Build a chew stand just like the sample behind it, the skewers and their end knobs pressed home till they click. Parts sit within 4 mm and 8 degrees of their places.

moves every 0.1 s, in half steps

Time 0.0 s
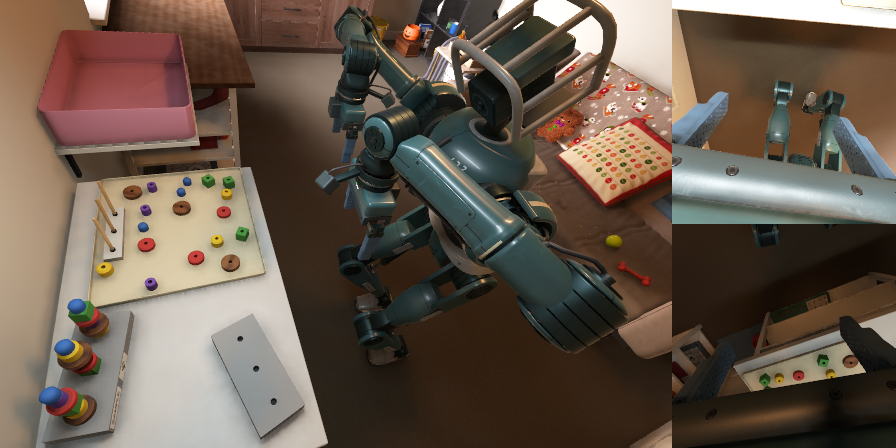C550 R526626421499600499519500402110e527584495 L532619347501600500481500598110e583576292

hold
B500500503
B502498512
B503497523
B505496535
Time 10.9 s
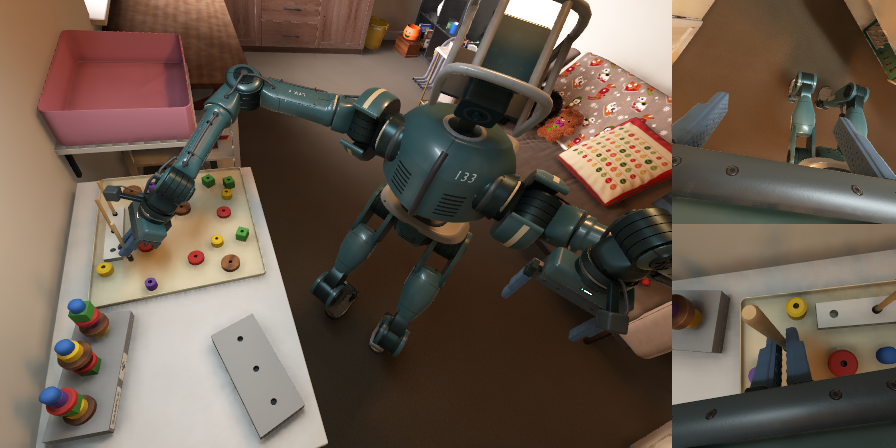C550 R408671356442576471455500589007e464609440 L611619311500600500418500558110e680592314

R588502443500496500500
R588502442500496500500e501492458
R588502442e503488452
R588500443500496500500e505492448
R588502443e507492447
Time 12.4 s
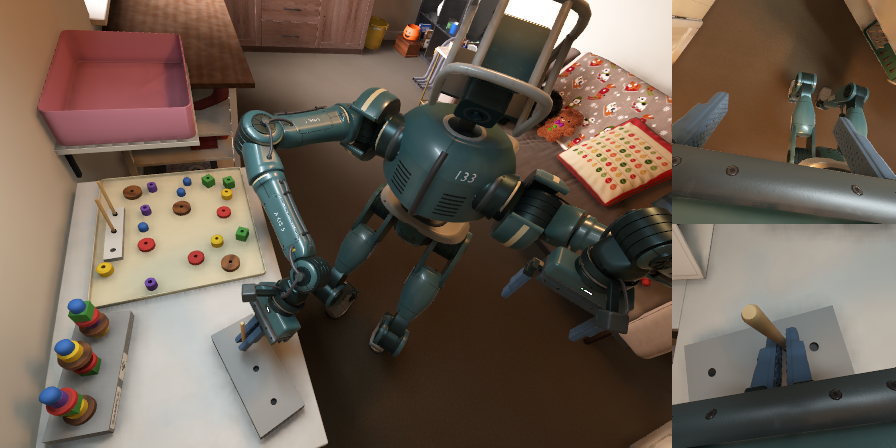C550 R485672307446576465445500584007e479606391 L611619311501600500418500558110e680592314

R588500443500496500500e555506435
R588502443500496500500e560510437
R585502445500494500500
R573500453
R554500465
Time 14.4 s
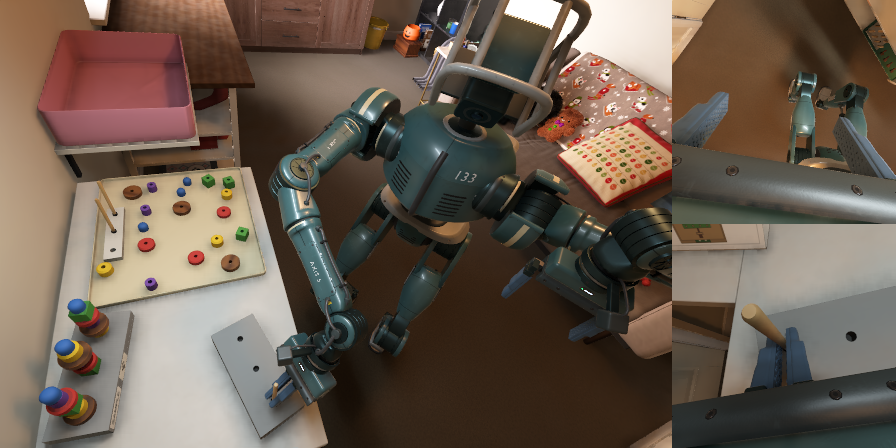C550 R501677285447576463442500581007e500615371 L611619311500600500418500558110e680592314

R500532500
R500548500503500497500e506516496
R498558499505500493500
R500526500
hold
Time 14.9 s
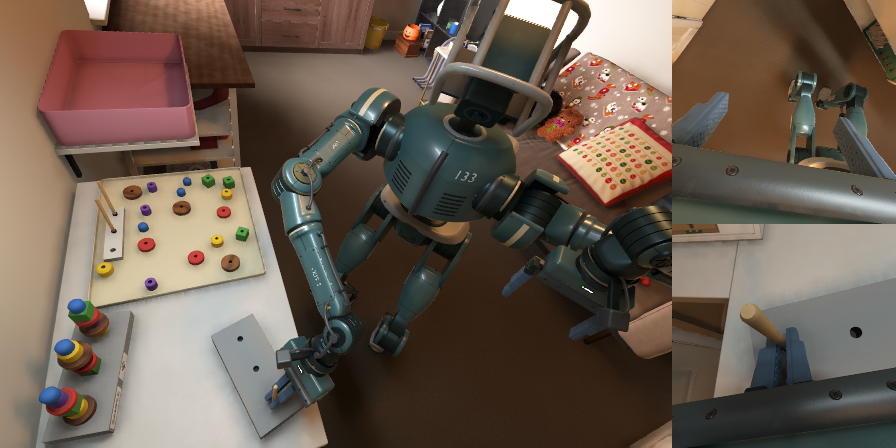C550 R501682285448577463442500582007e501617371 L611619312500600500418500558110e680592314

hold
hold
R500510500503500499500
R500496500500500500500
R500494500
hold
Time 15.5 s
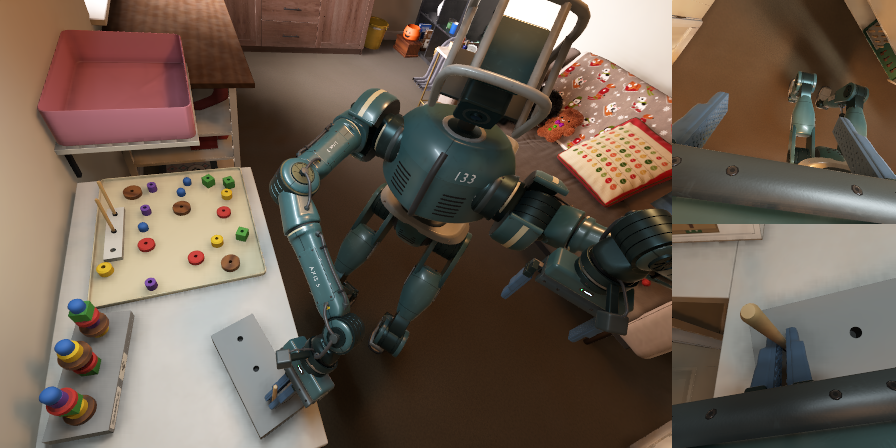C550 R501682285448577463442500582007e501617371 L611619311501600500418500558110e680592314

R501494498499500502500
hold
R500494500500500500521
hold
hold
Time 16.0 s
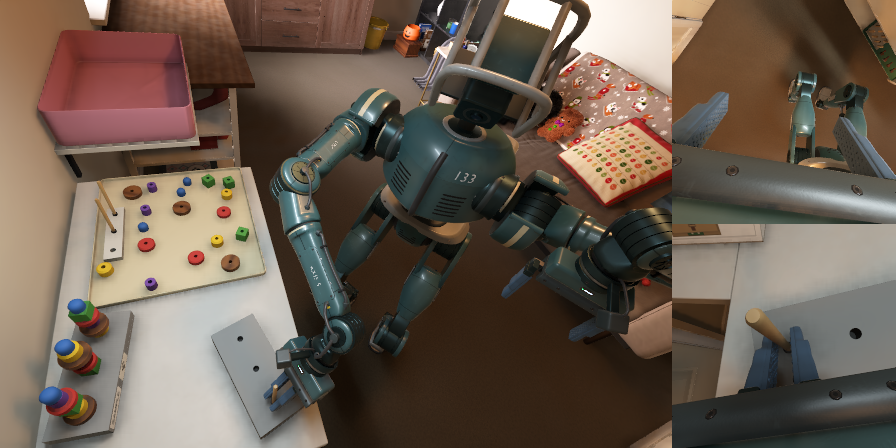C550 R501681285448577463442500582019e501616371 L611619311500600500418500558110e680592314

hold
R504498501
R517482511
R527464525
R515456544
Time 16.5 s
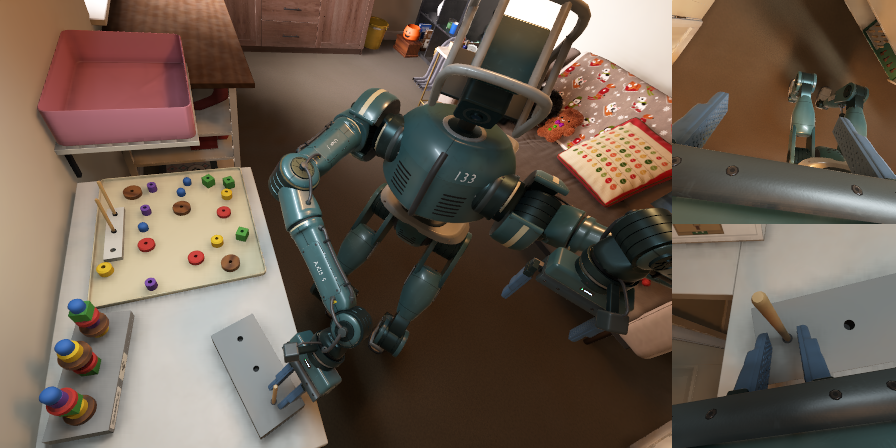C550 R504677288447577463442500582028e499613372 L611619311500600500418500558110e680592314

R494458560500502500500
R462474567500504500500
R434492567500504500500
R421502566502504501500e440482563
R421502566502506501500
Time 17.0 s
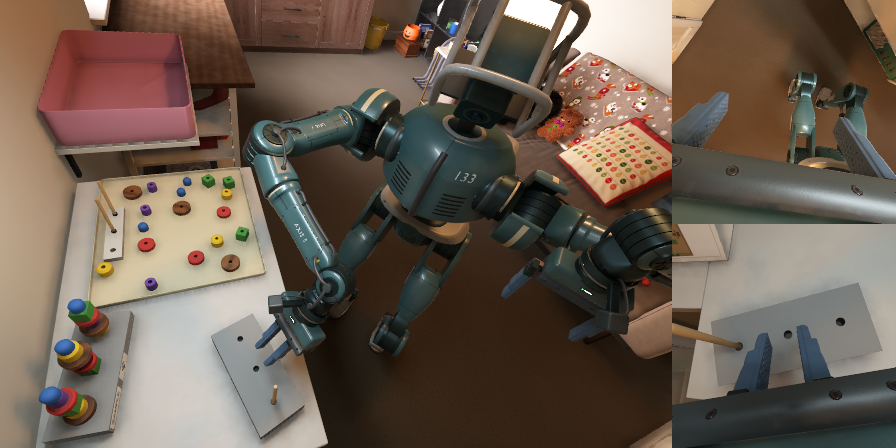C550 R492671305446576464444500583028e484606386 L611619311500600500418500558110e680592314

R421500566
R421500566500504500500
R422502565500506500500
R424502565
R422500565501504498500
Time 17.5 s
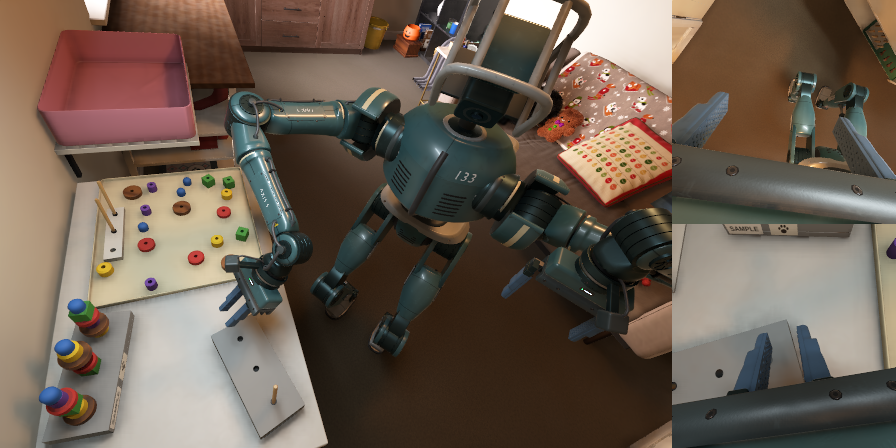C550 R471671324445576466448500585028e471605406 L611619311500600500418500558110e680592314

R421500566501506498500e473496577
R423502567e479494578
R424500565500504500500
R422500565500506500500
R421500566
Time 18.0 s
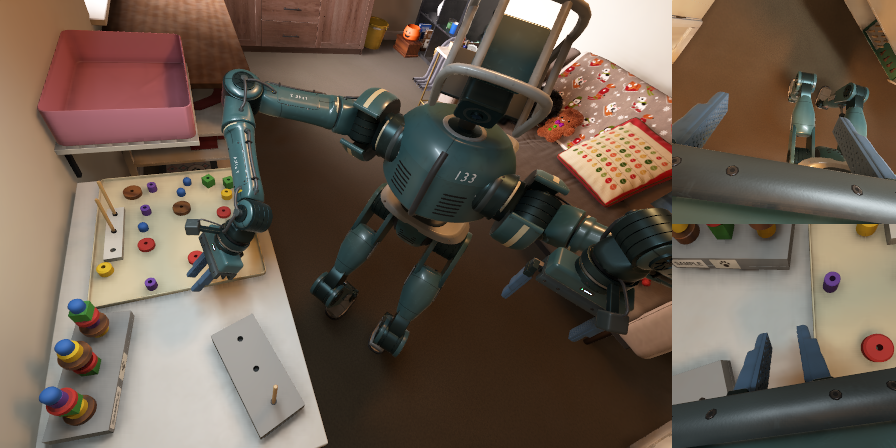C550 R449671342444577469452500588028e465605429 L611619311500600500418500558110e680592314

R421500566501504503500
R422500565499506502500
R422500565500506500500
R424500565e505506560
R424500565500504500500e507504554
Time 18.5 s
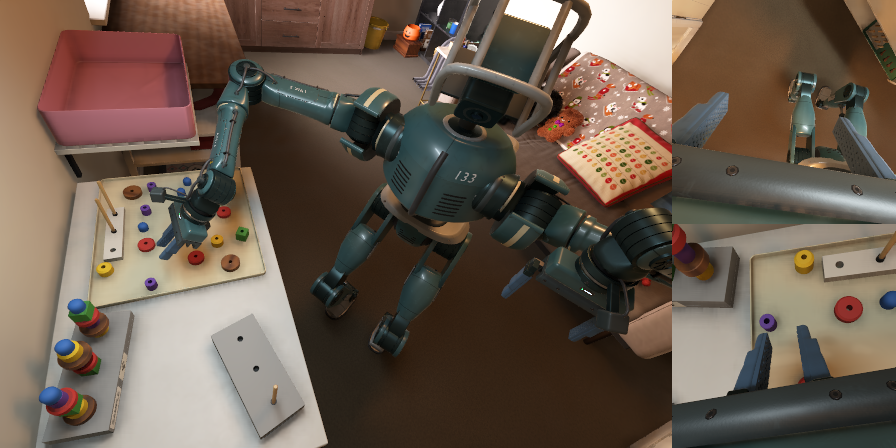C550 R427671360442576471455500590028e464608448 L611619311500600500418500558110e680592314

R424500565500506500500
R421500566
R421500566500504500500
R424502565500504500500
R428500560500504500500
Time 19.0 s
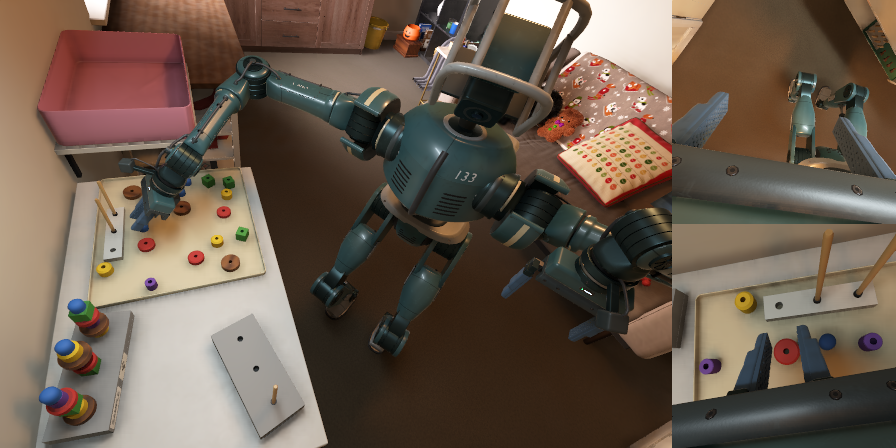C550 R405671378441577474459500591028e467611460 L611619311500600500418500558110e680592314

R444500547499504502500
R465500531
R484498515
R494498504
hold
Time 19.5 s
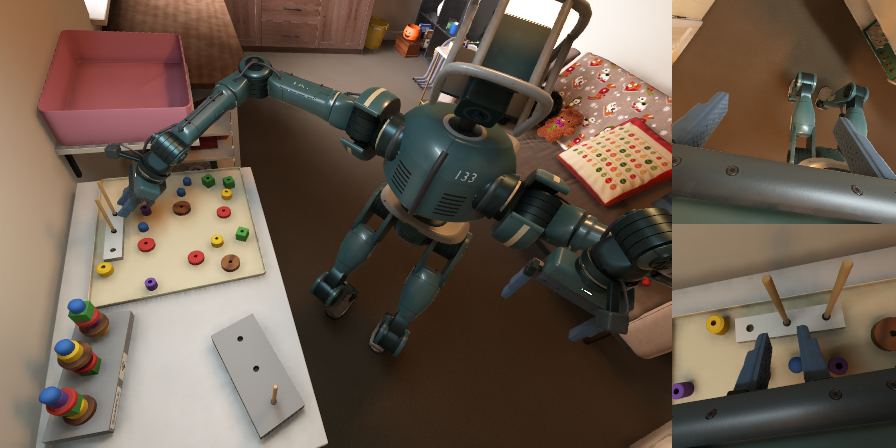C550 R396671386441576474461500592028e467613462 L611619311500600500418500558110e680592314

hold
R487516495
R475534488
R465546485
R461548483
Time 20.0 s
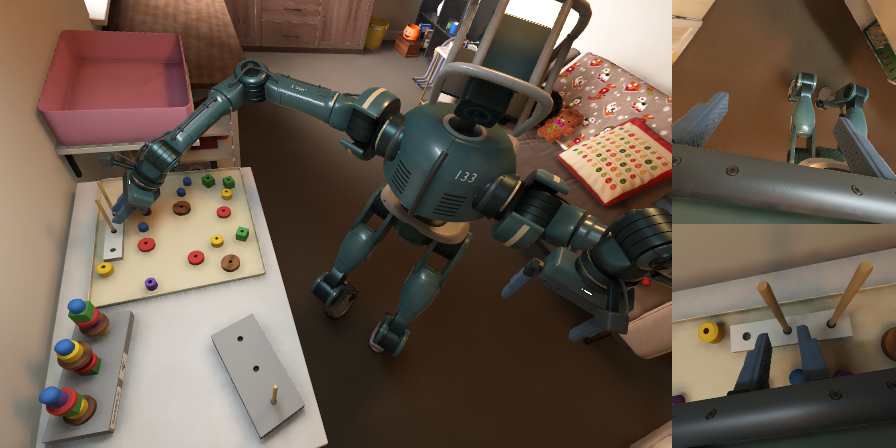C550 R391677384441576474461500592028e466613456 L611619311500600500418500558110e680592314

R467540485
R476528489
R489512496
hold
hold
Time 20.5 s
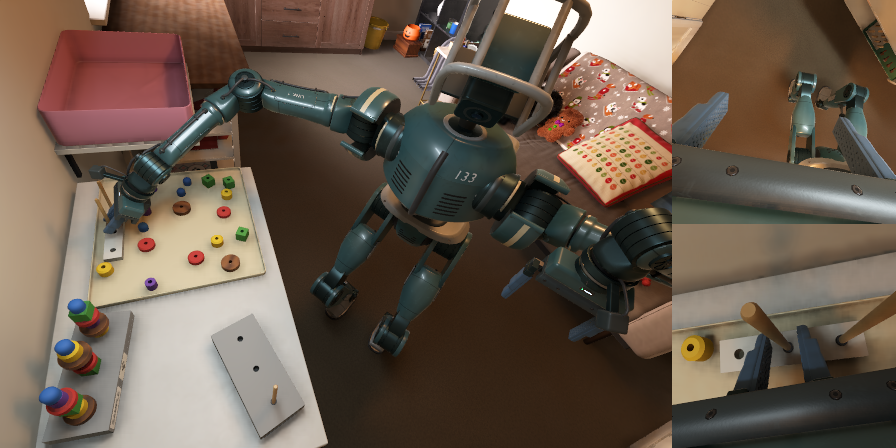C550 R386684381441576474461500592028e464615449 L611619311500600500418500558110e680592314

hold
R500500500500500500472
hold
hold
hold
hold
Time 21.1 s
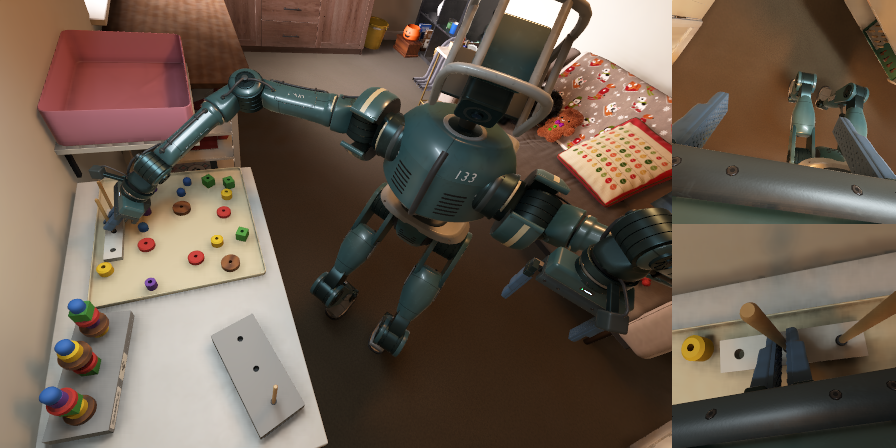C550 R386684381441576474461500592007e464615449 L611619311500600500418500558110e680592314

hold
R500496500
R498474499
R503450497
R523444483
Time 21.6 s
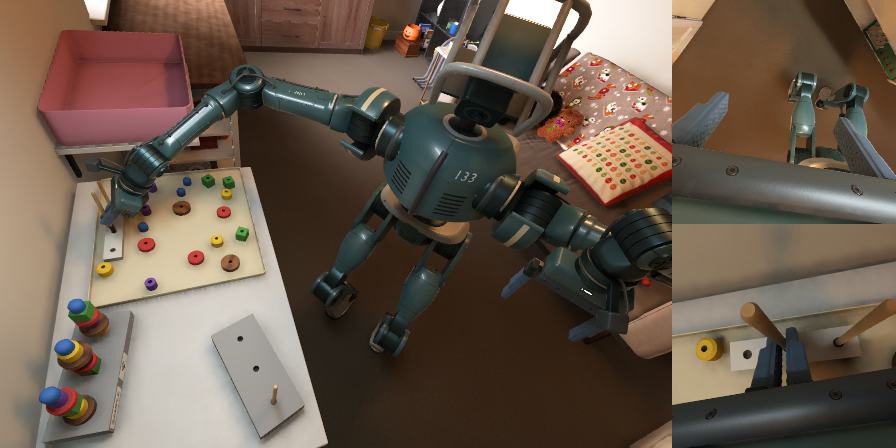C550 R386678381441576474461500592006e464614450 L611619311500600500418500558110e680592314

R547452466502498501500
R566472455502496501500
R578492446501496498500
R583502444499496497500
R584504442500494500500e497492480
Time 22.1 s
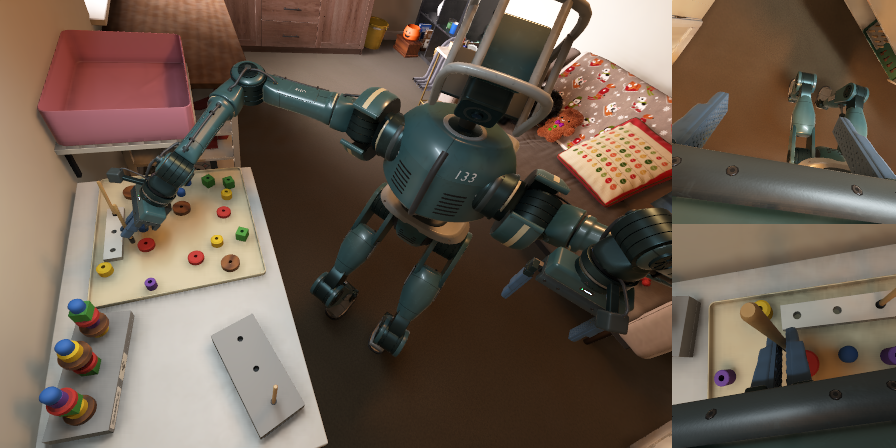C550 R407672367442576473458500591006e465611451 L611619311500600500418500558110e680592314

R583504444500494500500e496488471
R583502444500494500500
R583502444
R583502444501496498500
R583502444501494498500
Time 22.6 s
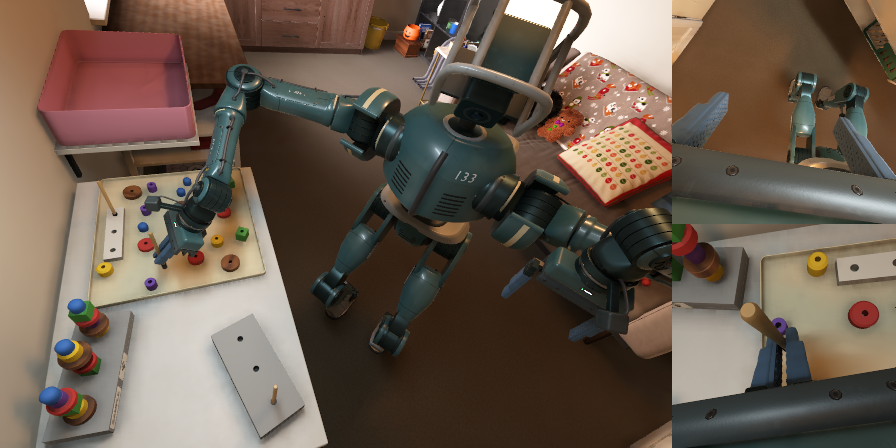C550 R430672352443577470453500588006e464609442 L611619311500600500418500558110e680592314

R583502444500494500500e500488449
R583502444500494500500
R584500442500494500500
R583502444500496500500
R583502444500496500500
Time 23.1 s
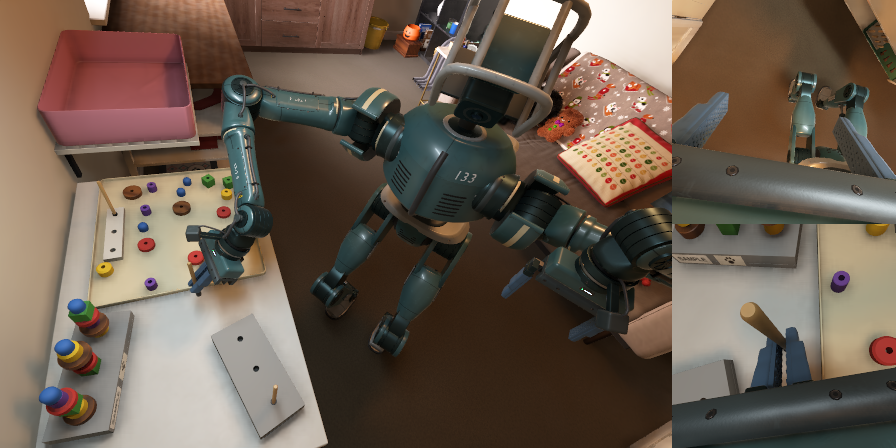C550 R454673336444576468449499586006e465608425 L611619311500600500418500558110e680592314

R581502443500494500500
R581502443500494500500e522492425
R583502444498494499500
R583500444
R583502446501496498500
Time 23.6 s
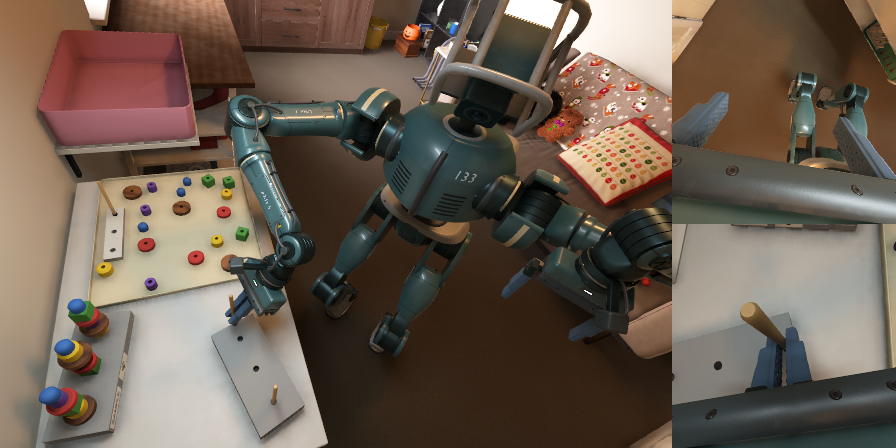C550 R477673320446576464445500584006e471607404 L611619311500600500418500558110e680592314

R583502444500494500500
R583502444500494500500
R577502448500494500500
R561500459e537502452
R538500474e527496469
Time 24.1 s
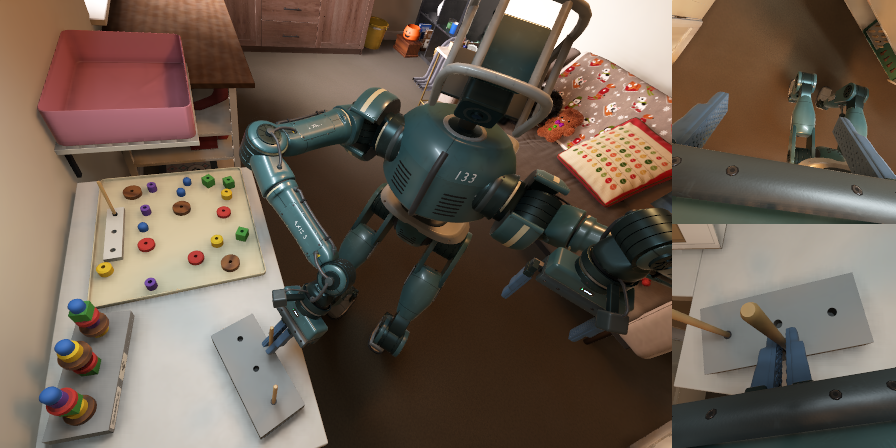C550 R497673307448576462441500581006e483609387 L611619311500600500418500558110e680592314

R518500487500498500500
R506500496
hold
hold
R480504486
R459506472
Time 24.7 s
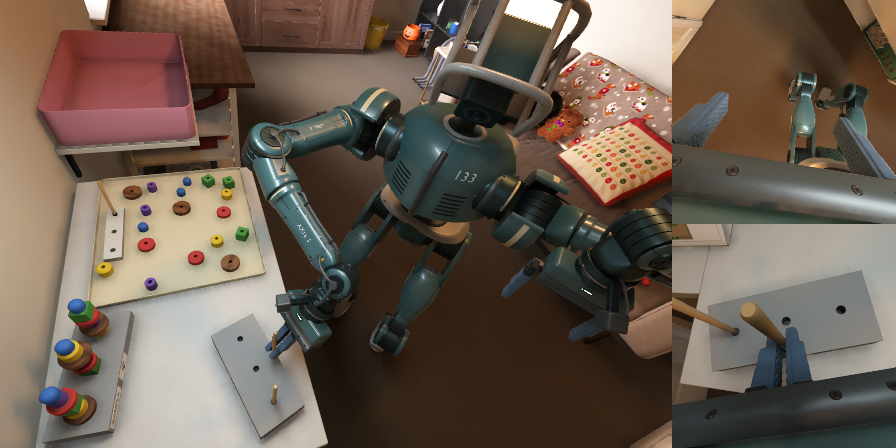C550 R497674305448576462441500581006e484609385 L611619311500600500418500558110e680592314

R459508472
R470506478
R483506487
R495508496
R500512500
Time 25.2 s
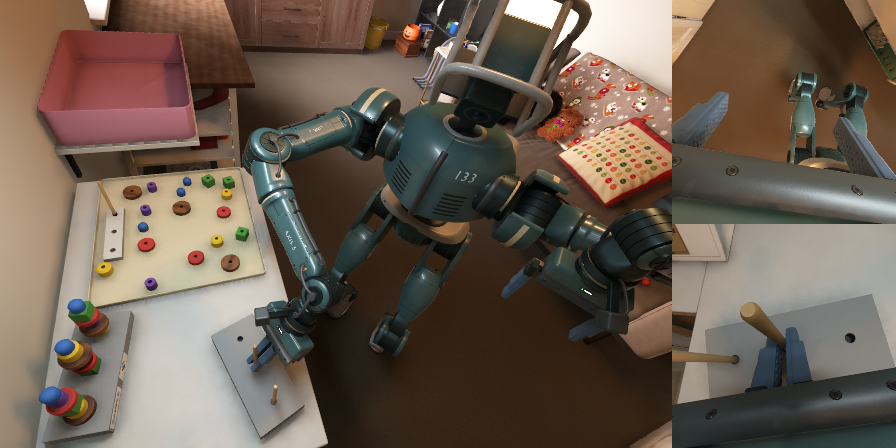C550 R490676300448577462441500581006e485611384 L611619311500600500418500558110e680592314

R500516500
R500522500
R500530500
R500534500501500498500
R500532500502500494500
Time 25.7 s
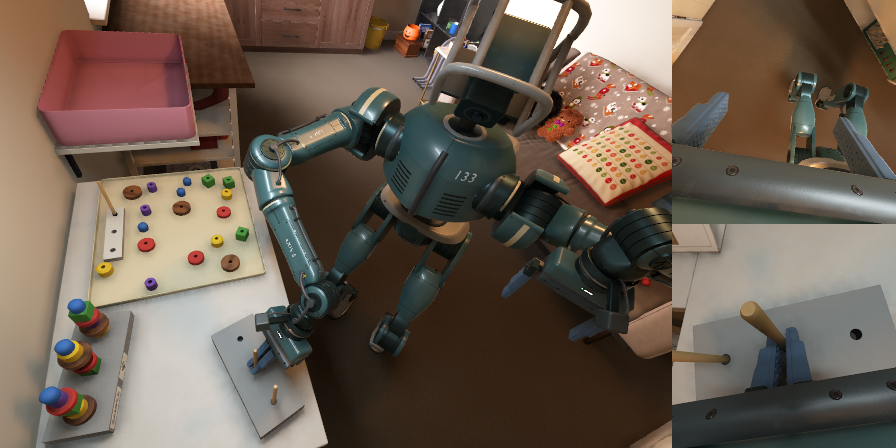C550 R490681300448576462441499581007e485615383 L611619311500600500418500558110e680592314

R500528500
hold
hold
hold
R500512500503500497500
R500498500501500498500
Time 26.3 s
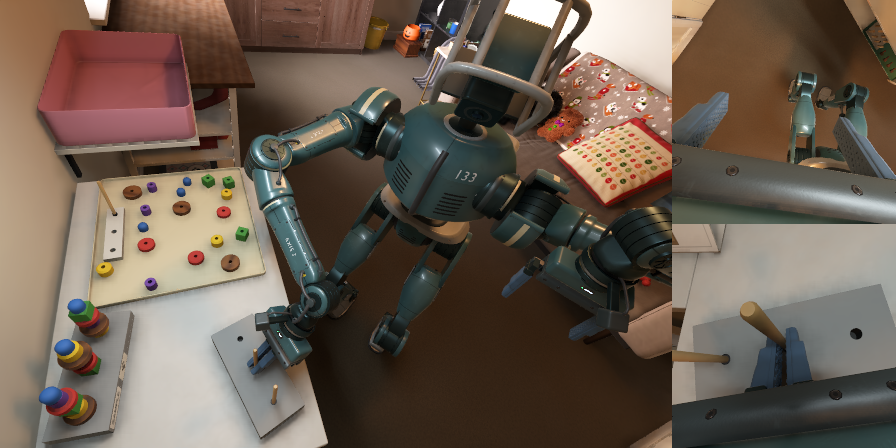C550 R490682300448576462441500581007e485615383 L611619312500600500418500558110e680592314

R500496500500500500500
hold
hold
hold
R500494500500500500521
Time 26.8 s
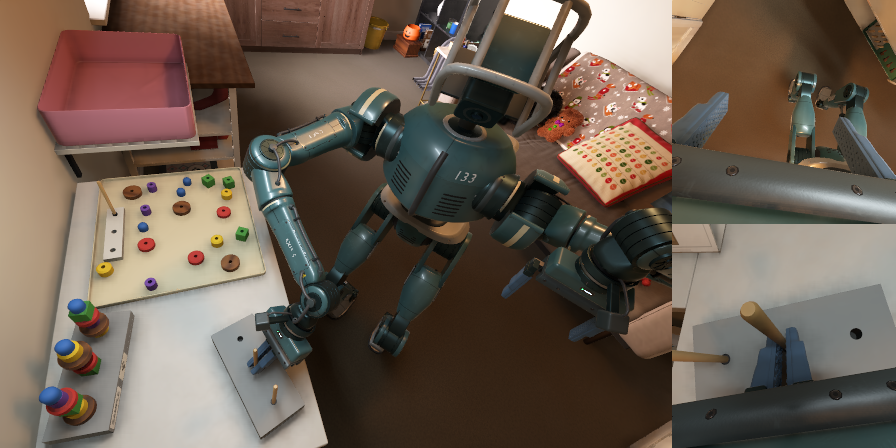C550 R490682300448576462441500581007e485615384 L611619311500600500418500558110e680592314

hold
R502498501
hold
R504500501
R517482513
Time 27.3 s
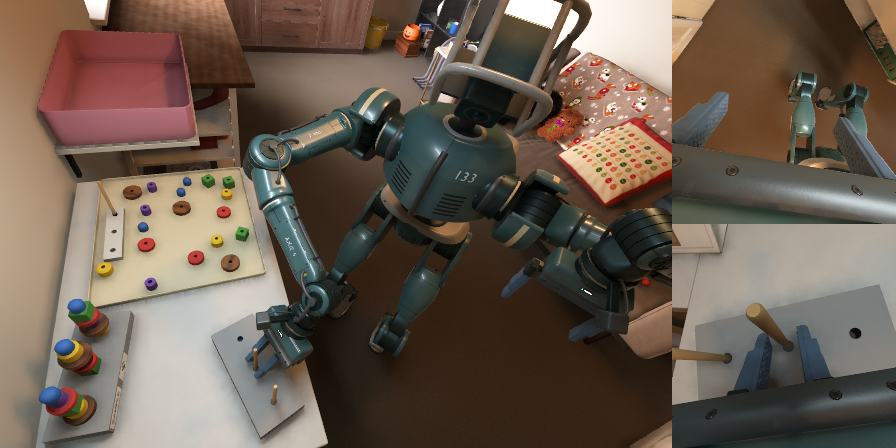C550 R490681300448576462441500581028e485614384 L611619311500600500418500558110e680592314

R527462525e495468509
R515456546500502500500
R490460565503506499500
R458476572501506498500
R432492573500508500500
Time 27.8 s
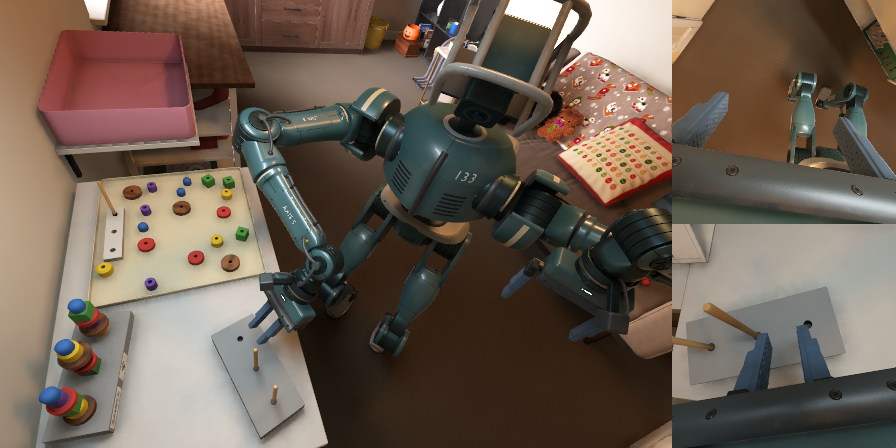C550 R487671316447576463444500583028e478607393 L611619311500600500418500558110e680592314

R420502570502508501500
R421502568502508501500
R420502570500508500500e468492580
R420500570500508500500e470496585
R421500568500508500500e477500583
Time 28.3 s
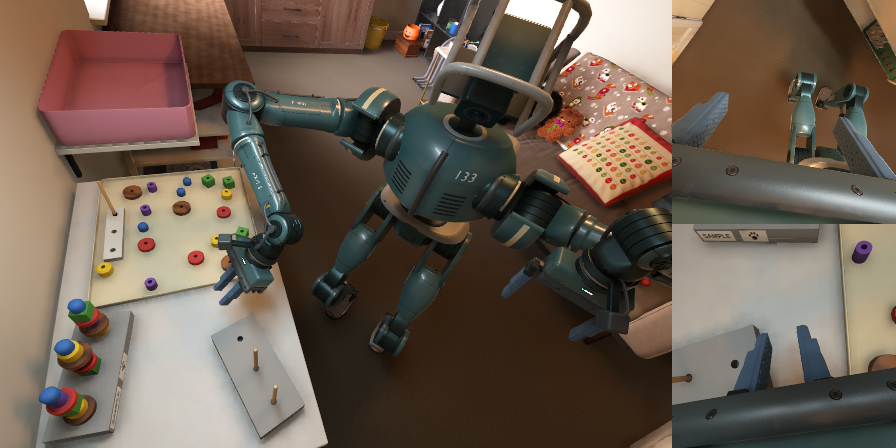C550 R465671335444576468450500587028e467606416 L611619311500600500418500558110e680592314

R423502569500508500500
R421500568502508501500
R421498568502508501500
R420502570500508500500
R422502571500508500500
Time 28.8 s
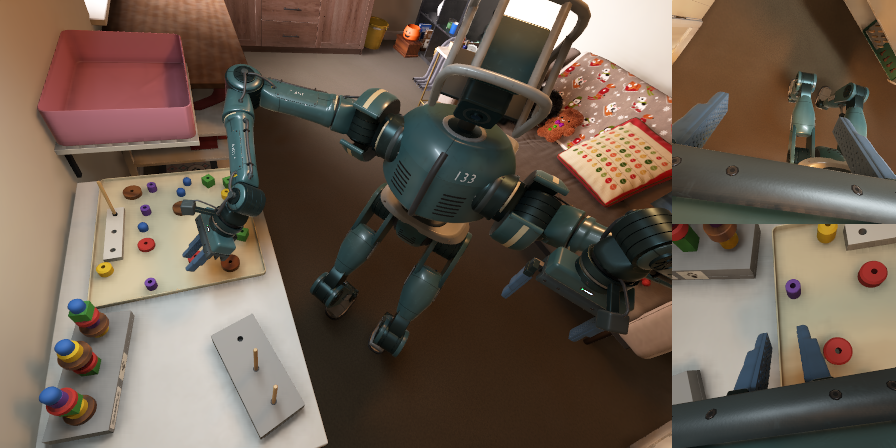C550 R443671354442576472457500590028e464608439 L611619311500600500418500558110e680592314

R423500569500508500500
R421500566500508500500e508506565
R421500568500510500500e510506559
R423500569500508500500e512506554
R423502569500508500500e512508547
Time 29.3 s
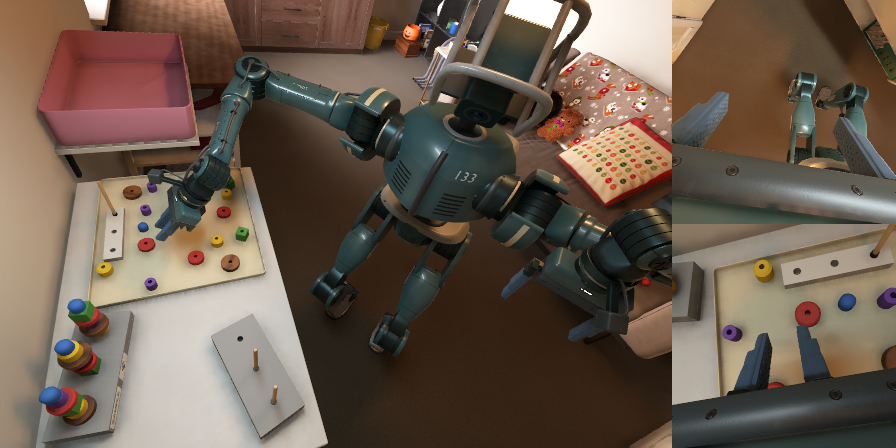C550 R420671374440577477464500593028e466610457 L611619311500600500418500558110e680592314

R421500568500508500500e513512545
R421500568500508500500
R421500568502508501500
R423500569502508501500
R426498566499508502500
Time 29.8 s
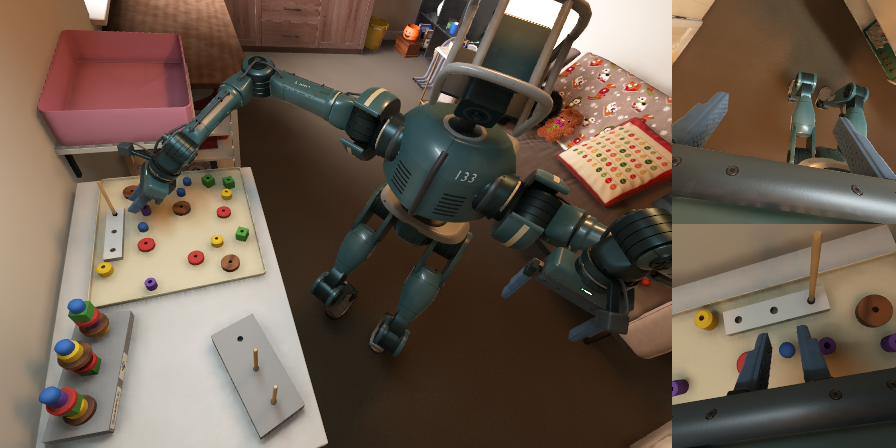C550 R401671391439577481470500595028e469614466 L611619311500600500418500558110e680592314

R442498551499506502500
R461500535500504500500
R481500516
hold
hold
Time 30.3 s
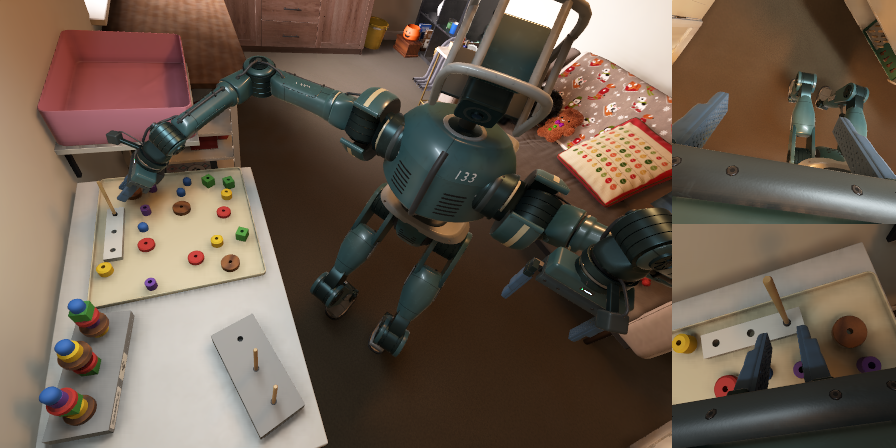C550 R391671399438577483473500596028e469614467 L611619311500600500418500558110e680592314

R486516497
R472534494
R464544488
R459546489e483502449
R465540491e487502455
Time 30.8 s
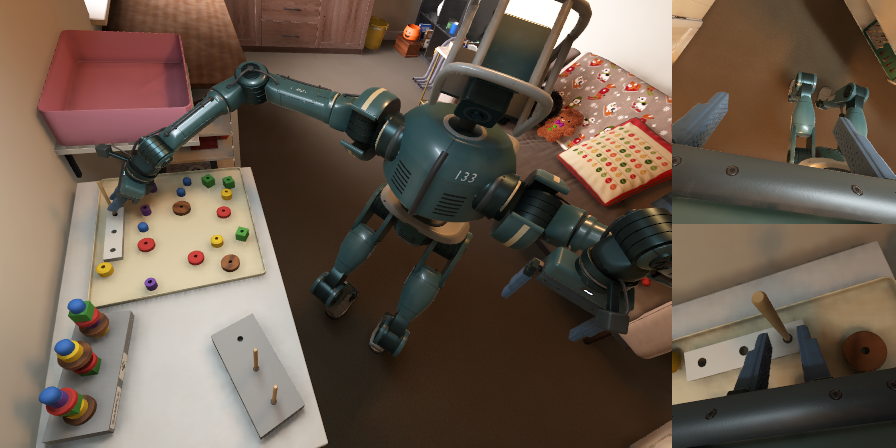C550 R382681396438577483473500596028e466615458 L611619311500600500418500558110e680592314

R477528493e491504467
R489514496
hold
R500498500
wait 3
R500500500500500500472
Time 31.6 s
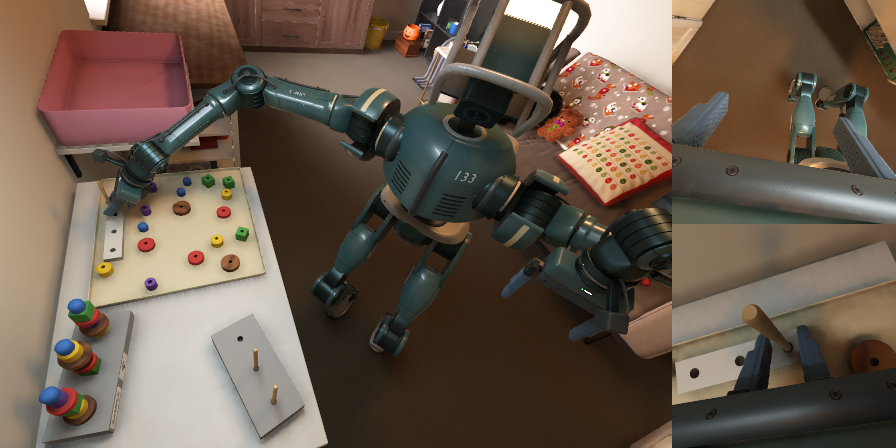C550 R380684396438577483473500596028e465615454 L611619311500600500418500558110e680592314

hold
hold
hold
hold
hold
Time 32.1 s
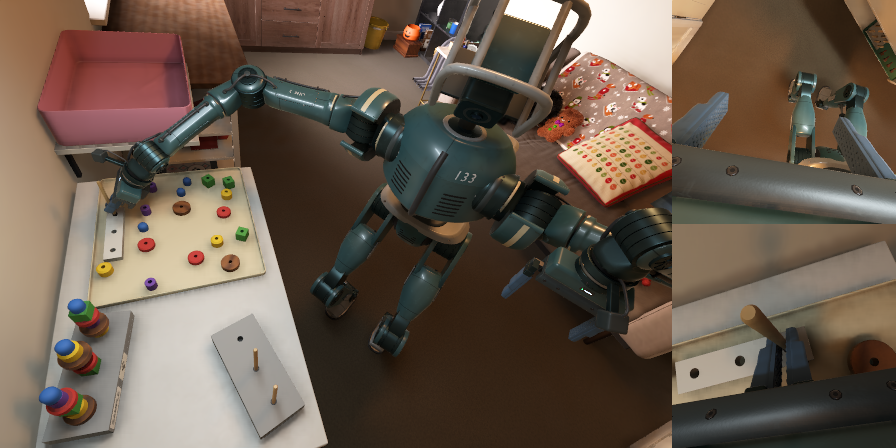C550 R380684396438577483473500596007e465615454 L611619311500600500418500558110e680592314

R500486500
R500458500
R515444489
R540448473500496500500
R562464455500494500500
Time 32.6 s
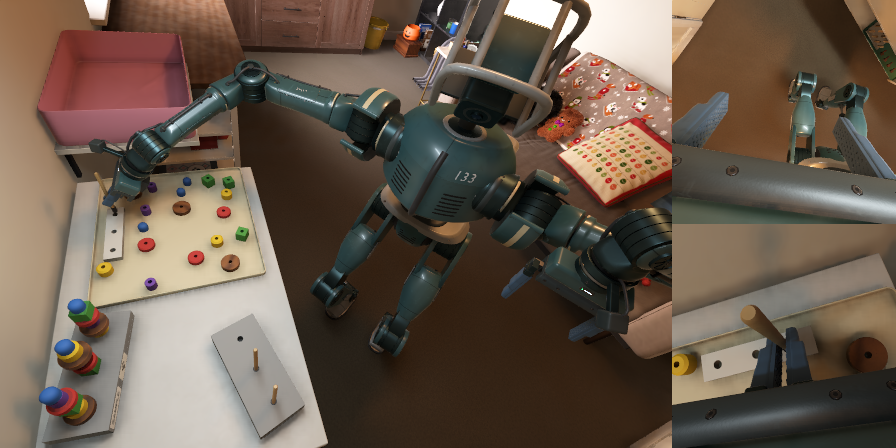C550 R385674393438576482472500596007e466613458 L611619311500600500418500558110e680592314

R576484445500494500500
R583498439500492500500
R585502438500490500500e497492490
R587504439501490498500e497488486
R585502440501492498500e495490479
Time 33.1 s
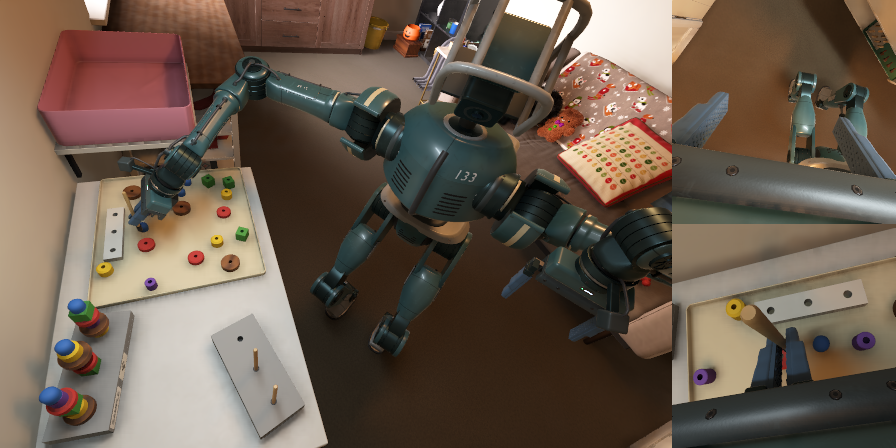C550 R407672377439576477465500593007e466611458 L611619311500600500418500558110e680592314

R585504440500492500500e494494472
R585502438500492500500e493490463
R585502438500492500500
R585502438500492500500
R585502440501490498500
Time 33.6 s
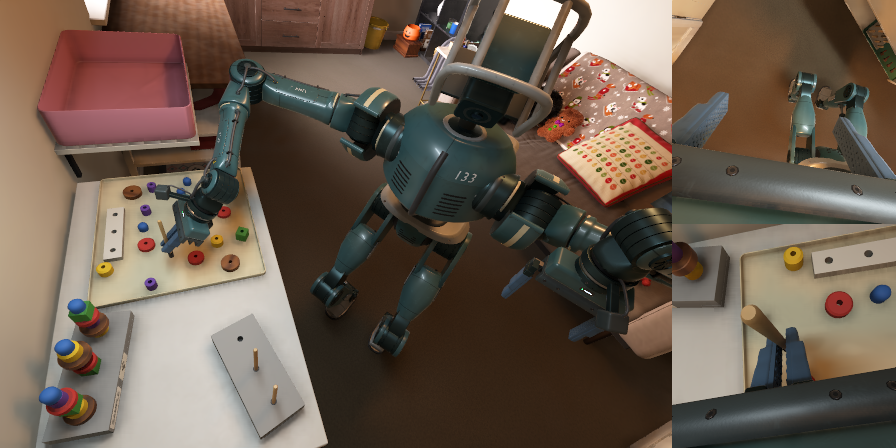C550 R432672360441576473458499591007e464609447 L611619311500600500418500558110e680592314

R587502441501490498500
R587502441498492499500e500488434
R585502440500492500500
R585502440500492500500
R585502438500492500500
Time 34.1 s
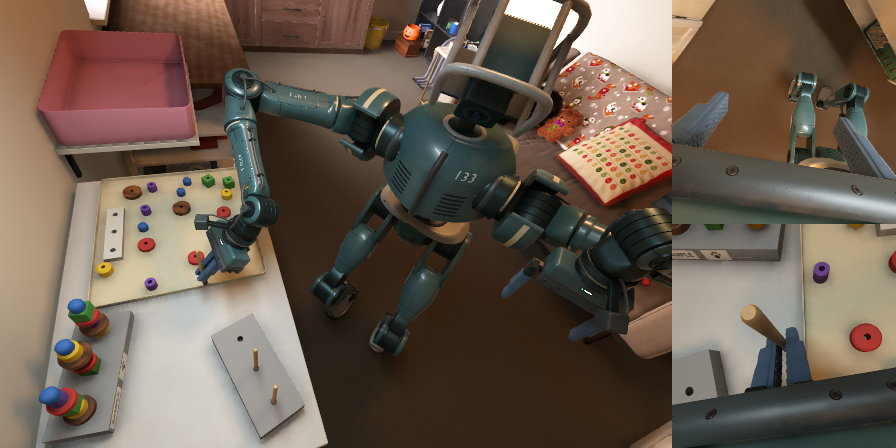C550 R453673345443576469451500587007e464607429 L611619311500600500418500558110e680592314

R585502438500490500500
R585502440501490498500
R584502442501492498500e523498421
R582500441498492499500e530494421
R573502448498492499500
